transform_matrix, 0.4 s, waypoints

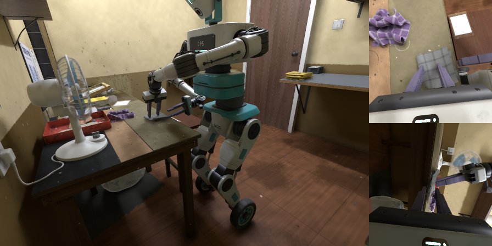R 233 -240 764, 99 1 -16, 16 0 99, 30. L 350 -230 785, 0 -43 -90, -100 -1 1, 44. Base. Camera 707 748 1134, -47 -80 -38, -85 53 -6
right matrix: -0.007 0.156 0.988 0.233 1.000 -0.002 0.008 -0.240 0.003 0.988 -0.156 0.764; gripper: 0.030
left matrix: 0.009 -1.000 -0.002 0.350 -0.903 -0.008 -0.429 -0.230 0.429 0.005 -0.903 0.785; gripper: 0.044
base: 0.000 0.000 0.000

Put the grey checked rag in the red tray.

right matrix: -0.007 0.156 0.988 0.236 1.000 -0.002 0.008 -0.240 0.003 0.988 -0.156 0.764
left matrix: 0.005 -1.000 0.006 0.351 -0.902 -0.007 -0.431 -0.239 0.431 -0.004 -0.902 0.781
